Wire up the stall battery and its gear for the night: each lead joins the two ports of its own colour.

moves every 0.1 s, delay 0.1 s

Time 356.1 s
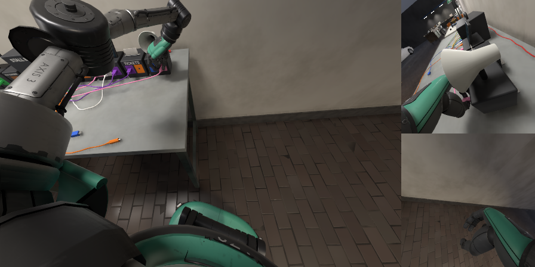C557 R616507268500600500559500581024t515527624i524566625m506566625r490540566l479539559e619519191 L449584397492599513597505522004t505457621i524441624m504434625r489457556l478458551e444525320 E521546

L502502507
hold
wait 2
L503502507
L504502507
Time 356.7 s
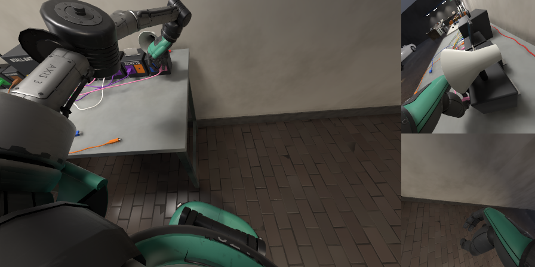C557 R616507268500600500559500581024t515527624i524566625m506566625r490540566l479539559e619519191 L449584397492599513597505524004t505456621i526441624m504434625r489457556l478458551e445526320 E521546

L505501506
L506501506
hold
hold
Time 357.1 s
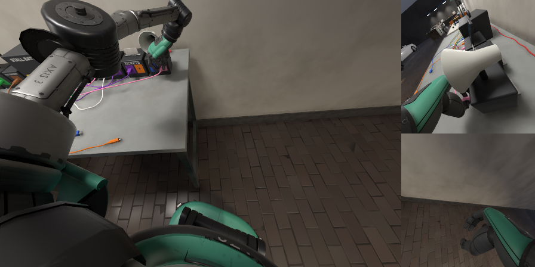C557 R616507268500600500559500581024t515527624i524566625m506566625r490540566l479539559e620519191 L449584397491599513597505524003t505455621i526441624m504433625r489457556l478458551e446526320 E521546

hold
L501501501t508480491i496510496m501514495
L498501497t500501500i500501500m500501500
L498501495i500499500m500499500
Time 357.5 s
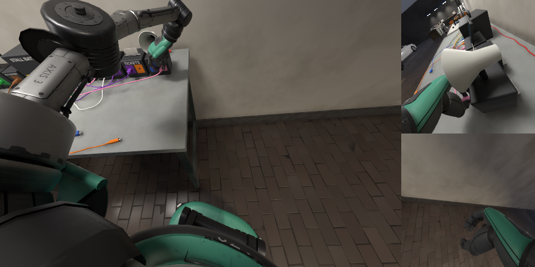C557 R616507268500600500559500581024t515527624i524566625m506566625r490540566l479539559e619519191 L449584397492599514597505523005t506456621i526440625m505433626r489457556l478458551e442525320 E521546

L499501494t500501500i501499500m499498500
L499501493499505500500t500500499i500498499m499498499
L499500493499511500500t500501499i500498499m499498499
L498500493499516500500t499501499i500498500m500498500e473486493
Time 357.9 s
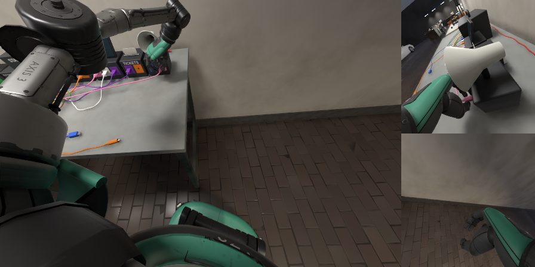C557 R616507268500600500559500581024t515527624i524566625m506566625r490540566l479539559e619519190 L448584394492599514598505518010t506459621i527437624m504430626r489457556l478458551e435522318 E521546

L498500492499519500500m500500501
L498500492499518500500i500501500m500502500
L499500493499515500500t501501500m500504500r500500501
L500500496500509500500t504506501i499501500m501505499r500502502l500501501
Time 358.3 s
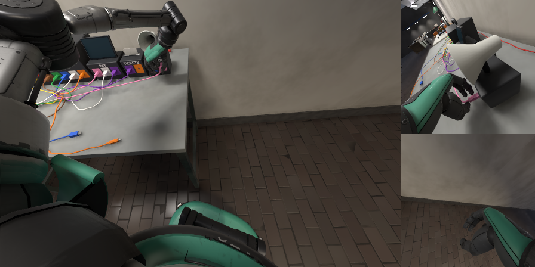C557 R616507268500600500559500581024t515527624i524566625m506566625r490540566l479539559e619519191 L448585391496599514600505493012t505460621i527436624m504430626r489457556l478458551e425518315 E521546

L500500499500503500500t505507502m501505500r500502503
Li498501501m501503500l500501501
Lr500500502l501500501
Ll501500501
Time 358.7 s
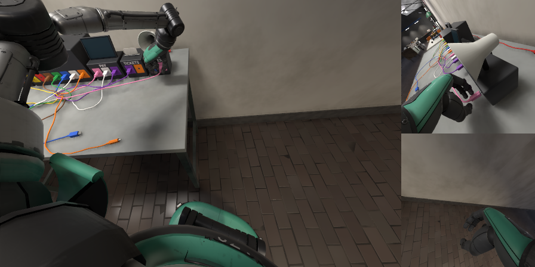C557 R616508268500600500559500581024t515527624i524566625m506566625r490540566l479539559e619519190 L448585390496599514599505488015t510467622i525436625m505436626r490459559l478459552e423518315 E521546

Ll501500502
Li500501499r500500501
hold
Lt505501502i499501500m501503500r500501506l501502506
Lt505499502i499499501m501505500
Lm501505500l500501505
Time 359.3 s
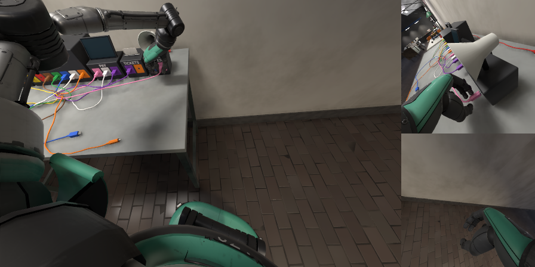C557 R616507268500600500559500581024t515527624i524566625m506566625r490540566l479539559e619519190 L448585390496599514599505488016t512468624i525437625m506437626r490460563l479461557e424518315 E521546

Lt502496501i499499500m501506500
Lt501495500m500506500
Lt500495500m500506500
Lt500494500m500500499
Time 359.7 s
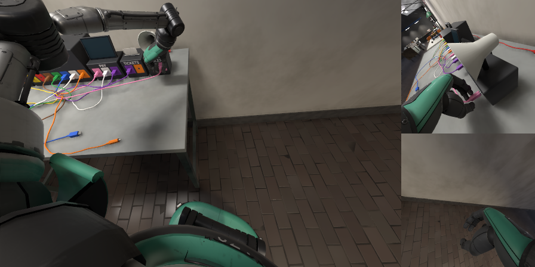C557 R616507268500600500559500581024t515527624i524566625m506566625r490540566l479539559e619519191 L448585390496599514599505488010t515464625i523436626m506443626r490460566l478461560e424518315 E521546

Lt501492497i500505499m500505497l501500499
Lt502480492i499511497m499512494r500499498l501500498
Lt504471486i498516495m498518492r500500497l501500497
Lt505469485i498516494m498518491
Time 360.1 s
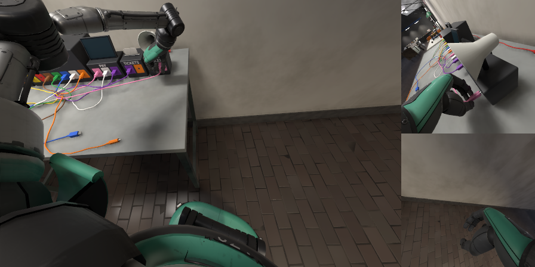C557 R616508268500600500559500581024t515527624i524566625m506566625r490540566l479539559e619519191 L448585390496599514599505488004t513460624i523439625m506444626r490460565l479461559e423518315 E521546

Lr500500497l501500497
Lt506471486i498514495r500500497
Ll501500498
Lr500499497l500500498
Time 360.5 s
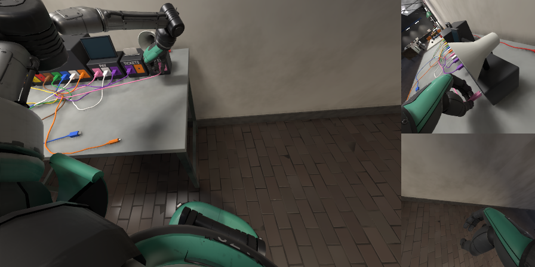C557 R616507268500600500559500581024t515527624i524566625m506566625r490540566l479539559e619519191 L448585390496599514599505488003t514460624i524440625m509445625r490460561l479461555e423518315 E521546

Lt505469484i497514494l500500498
L501500504t505468483i497515494m496517491r500499497l500500498
L501500507
L501500509r500499498l500499499
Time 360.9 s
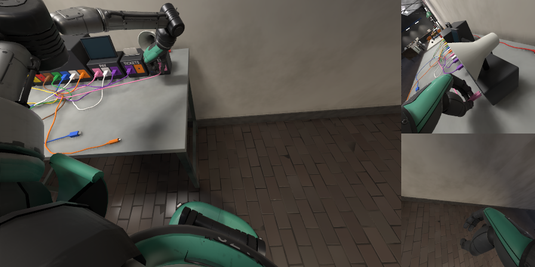C557 R616507268500600500559500581024t515527624i524566625m506566625r490540566l479539559e619519191 L448585391496599514599505488002t512460624i523440625m504445626r490459558l479461553e424518316 E521546

L501500510
hold
L501500508r500499499l500499499
hold
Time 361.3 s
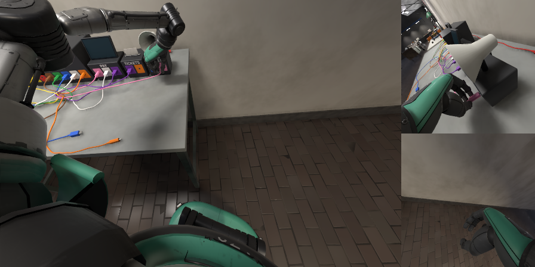C557 R616507268500600500559500581024t515527624i524566625m506566625r490540566l479539559e619519191 L448585392496599513599505489002t510460623i523440625m503445626r490458557l478459552e425519317 E521546

hold
L502500509t509466482i498516493m502519489r499499499l500499499
L503500511t510464481i498517493m502520489
L503500512t510464480i498518493m501520488
L504500513
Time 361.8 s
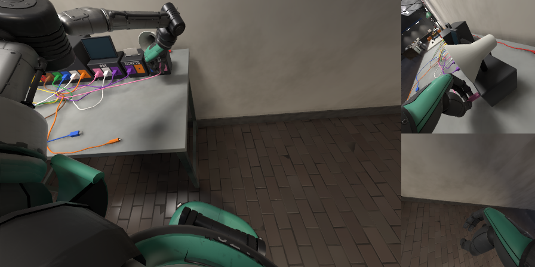C557 R616507268500600500559500581024t515527624i524566625m506566625r490540566l479539559e619519191 L448585393496599513599506489002t508460623i522440625m505445626r490457556l478458551e427519317 E521546

hold
hold
hold
L504500509
L505500508
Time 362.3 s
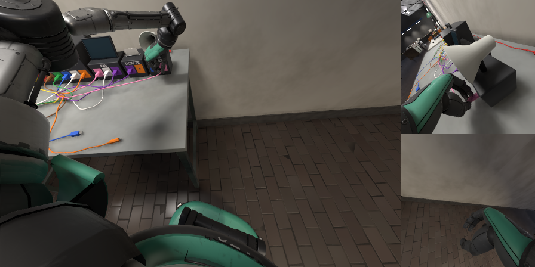C557 R616507268500600500559500581024t515527624i524566625m506566625r490540566l479539559e619519192 L448585393496599513599506489002t507460623i523440625m507444626r489457556l478458551e427519317 E521546

L506500507
L507499508
L507499510
L506500512
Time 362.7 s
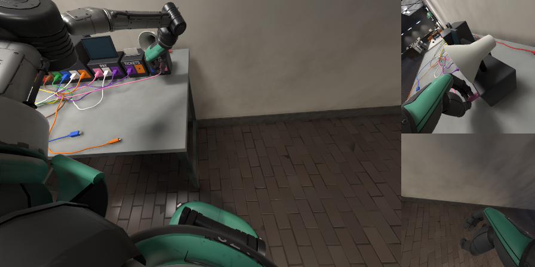C557 R616507268500600500559500581024t515527624i524566625m506566625r490540566l479539559e620519191 L449584393496599514599506490002t509459623i523439625m507444626r489457556l478458551e428519317 E521546

L505501509
hold
hold
hold
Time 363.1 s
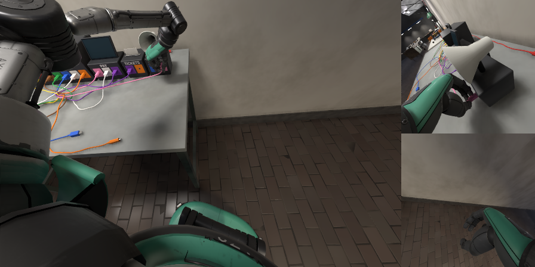C557 R616507268500600500559500581024t515527624i524566625m506566625r490540566l479539559e620519191 L449584394496599513599506490003t509459623i523439625m507444626r489457556l478458551e429520318 E521546

L503500502
L501500496t509475488i498514495m498514492r500501502l500501501
L501500496t506496497i500504498m499500497r500502507l501502505
L501499497t504511501i500497500m500491499r500502506l501503506
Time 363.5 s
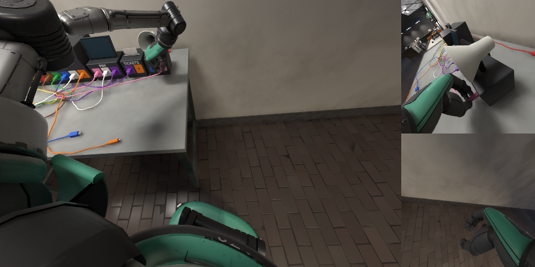C557 R616507268500600500559500581024t515527624i524566625m506566625r490540566l479539559e619519190 L448584392496599514599505489004t511460623i523438626m505444626r490458558l478459552e425519315 E521546

L501495496t504514501i500496500m501489499r500501508l501501505
L501488494500501500500t504515502m501490500e495490496
L501482484500505500500t501507501i500498500m500496500r500501503l500500502
L500478475499510500500t500501501r500500501
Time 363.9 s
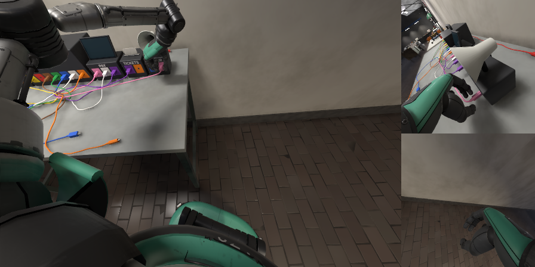C557 R616507268500600500559500581024t515527624i524566625m506566625r490540566l479539559e619519190 L449580389497599515599505486025t516474624i523434626m506433625r490460565l478461557e422515314 E521546

L499480472499519500500t499498500i501500500l500500502
L498485475499528500500i500501500l501500502
L498490479499532500500
L498493482499533500500m500501501
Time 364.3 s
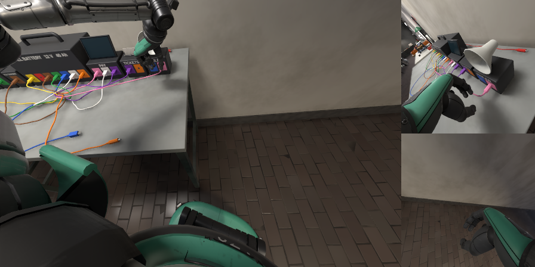C557 R616507268500600500559500581024t515527624i524566625m506566625r490540566l479539559e619519191 L448573378502599514588505452023t515472624i524434626m506433625r490460566l479461560e405513305 E521546

L498495484499533500500
L498496485499533500500m500501500
L498496486499533500500
L498497487499533500500
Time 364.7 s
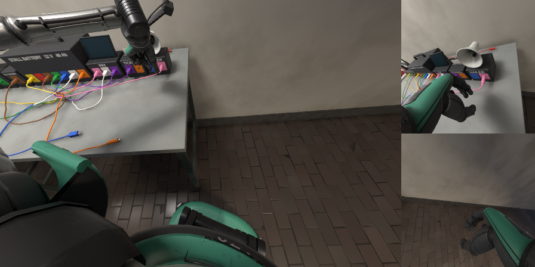C557 R616507268500600500559500581024t515527624i524566625m506566625r490540566l479539559e619519191 L448571372507599510556505417022t515472624i524434626m506435625r490460566l479461560e390519293 E521546

L498498487499533500500
L498498488499533500500
L498498488500533500500
L498498488500533500500
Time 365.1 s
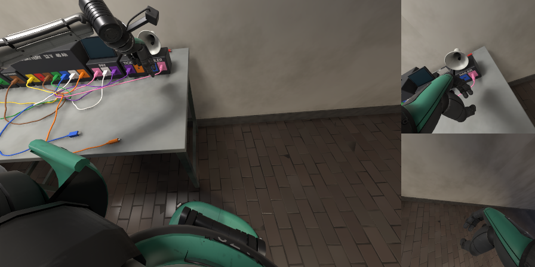C557 R616507268500600500559500581024t515527624i524566625m506566625r490540566l479539559e619519191 L447570367510599505512504401022t515472624i524434626m506435625r490460566l479461560e381528282 E521546

L498498488499533500500
L498498490499531500500
L499499494500520500500
hold
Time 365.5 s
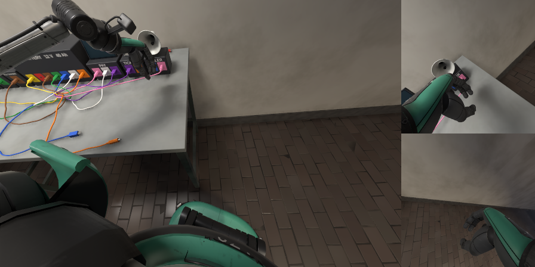C557 R616507268500600500559500581024t515527624i524566625m506566625r490540566l479539559e619519191 L447570362511599500472503404022t515472624i524434626m506435625r490460566l479461560e378532275 E521546

L500500499
hold
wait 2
B500500503
B500500512
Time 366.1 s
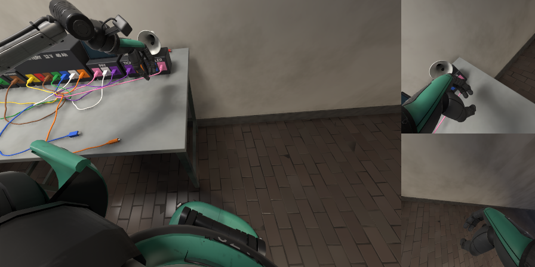C557 R616507268500600500559500581024t515527624i524566625m506566625r490540566l479539559e619519191 L447570362511599500471503404022t515472624i524434626m506435625r490460566l479461560e378532275 E521546

B500500527
B500500541
B499500553
B499501563
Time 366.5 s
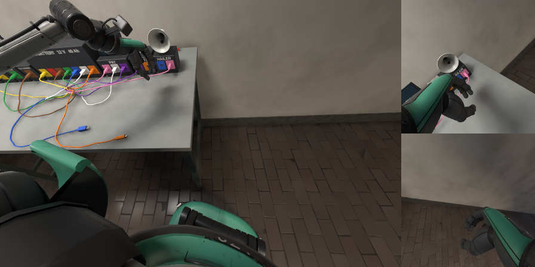C557 R616507268500600500559500581024t515527624i524566625m506566625r490540566l479539559e620519193 L447570362511599500471503404022t515472624i524434626m506435625r490460566l479461560e376532273 E521546

B499501571
L499499500 B500501576
B500500578
B500500577
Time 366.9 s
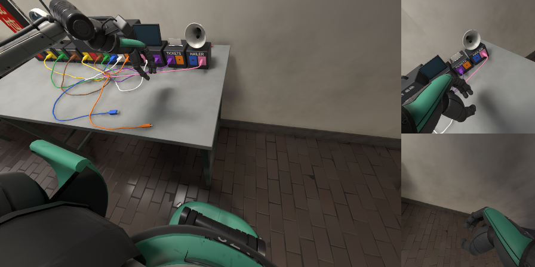C557 R616507268500600500559500581024t515527624i524566625m506566625r490540566l479539559e620519194 L447570362511599500471503404022t515472624i524434626m506435625r490460566l479461560e376532272 E521546

B499500574
B499501567
B499501558
B500500546
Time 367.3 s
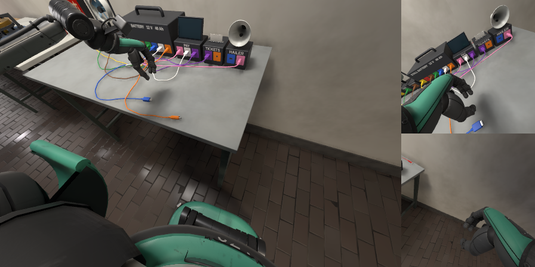C557 R616507268500600500559500581024t515527624i524566625m506566625r490540566l479539559e620519193 L447570362511599500471503404022t515472624i524434626m506435625r490460566l479461560e377532273 E521546

B500500534
B500500519
hold
hold
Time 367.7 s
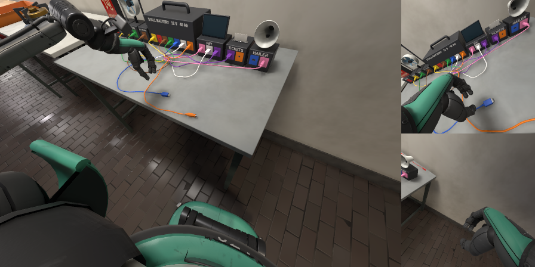C557 R616507268500600500559500581024t515527624i524566625m506566625r490540566l479539559e619519190 L447570362511599500471503404022t515472624i524434626m506435625r490460566l479461560e378532275 E521546

hold
hold
hold
L501507502
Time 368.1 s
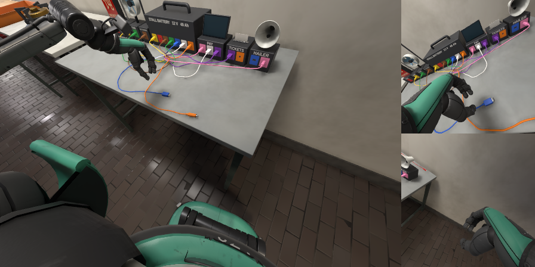C557 R616507268500600500559500581024t515527624i524566625m506566625r490540566l479539559e619519191 L447570362511599500471503404022t515472624i524434626m506435625r490460566l479461560e378532275 E521546

L503516503
L504524505
L505528506501501499500
L504526506
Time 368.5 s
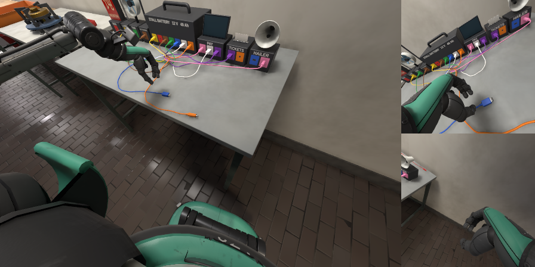C557 R616507268500600500559500581024t515527624i524566625m506566625r490540566l479539559e619519191 L448578364511599500471503404022t515472624i524434626m506435625r490460566l479461560e379531277 E521546

L504521504
L502512502
hold
hold
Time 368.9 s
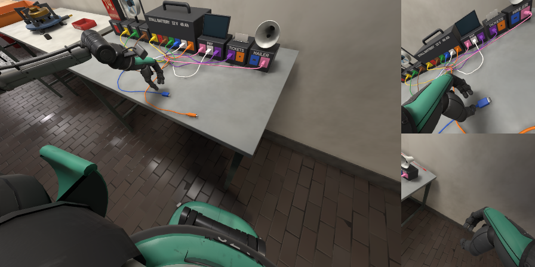C557 R616507268500600500559500581024t515527624i524566625m506566625r490540566l479539559e619519191 L449584365512599500470504405022t515472624i524434626m506435625r490460566l479461560e379531278 E521546

hold
hold
L503511496500502501500
L506522493499504501500
L506524494499503501500
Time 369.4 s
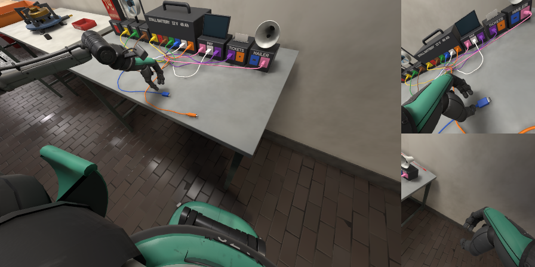C557 R616507268500600500559500581024t515527624i524566625m506566625r490540566l479539559e619519191 L450587364511599500468503405022t515472624i524434626m506435625r490460566l479461560e380531279 E521546

L503518497
L501509499
hold
L500503500
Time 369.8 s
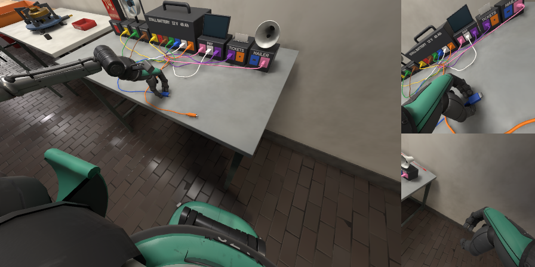C557 R616507268500600500559500581024t515527624i524566625m506566625r490540566l479539559e619519191 L451593363511599499467503406022t514472624i524434626m506435625r490460566l479461560e380531280 E521546

Lt501501500
Lt501498500i500503500m500502500
Lt501496500i500506500m500504500
hold
Lt501495500i500506500m500504500
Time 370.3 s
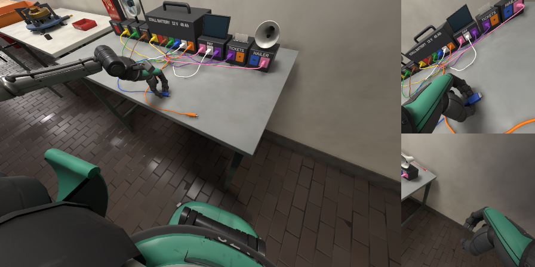C557 R616507268500600500559500581024t515527624i524566625m506566625r490540566l479539559e619519191 L452593363511599499467503406018t514471624i524439626m506438625r490460566l479461560e380531280 E521546

Lt501495500i500506500m500504500
Lt501499500i500501500m500504501
Li500500499m500504500
Lm500505500
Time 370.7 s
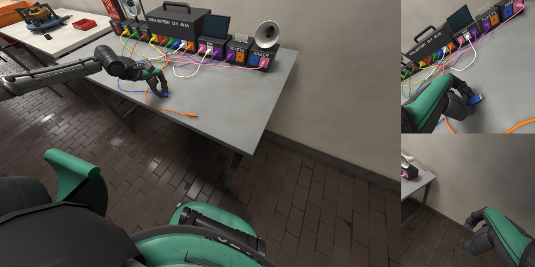C557 R616507268500600500559500581024t515527624i524566625m506566625r490540566l479539559e619519191 L452593363511599499467503406015t514472625i524441626m506442625r490460566l479461560e380531280 E521546

Lm500505500
Lm500505500
Lt501496499m500501500
Lt502487497i499505499m500503498r500500499l500500499
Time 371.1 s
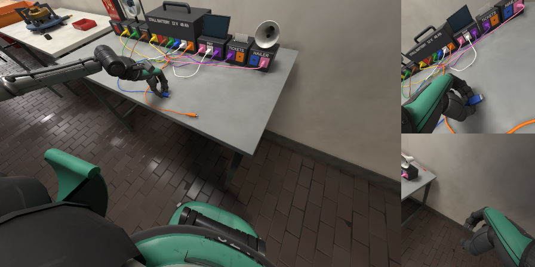C557 R616507268500600500559500581024t515527624i524566625m506566625r490540566l479539559e619519191 L452593364511599499467503406013t514472625i524441625m506446625r490460566l479461560e380531280 E521546

Lt502478493i498509497m499507496r500500497l500500497
Lt503473490i498512495m499511494l501500497
Lt503473490i498512495r500500497
Lr500500497l501499497
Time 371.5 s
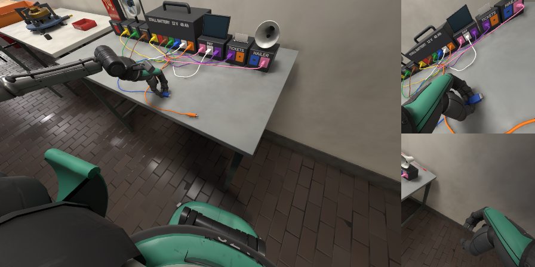C557 R616507268500600500559500581024t515527624i524566625m506566625r490540566l479539559e619519191 L452593363511599499467503406009t514468624i524442625m506446624r490460563l479461557e380531280 E521546

hold
Lr500500497
Li497513495m499511494r500499497l500500498
L499502500500498500500
L497497499500487500500r500499497l500500498
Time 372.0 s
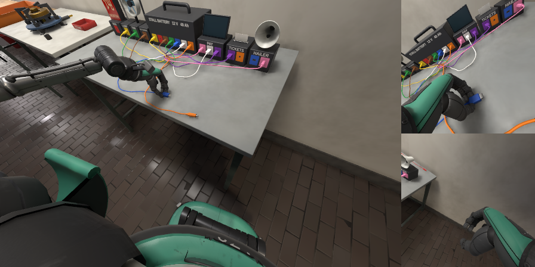C557 R616507268500600500559500581024t515527624i524566625m506566625r490540566l479539559e619519191 L452593363511599499467503406009t514468624i523441625m506446624r490459559l479460554e380531280 E521546

L494491498500475501500
L494485498501469501500
L495483498501468500500r500499499l500499499
L495484498501467500500
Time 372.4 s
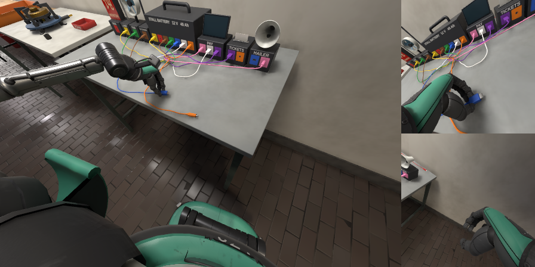C557 R616507268500600500559500581024t515527624i524566625m506566625r490540566l479539559e619519191 L450589363510599504501504400009t514468624i523441625m506446624r490459557l479460552e381530281 E521546

L494485498500467501500
L493485499500467501500r500499499l500499499
L494485499500468501500
L494486498500467501500
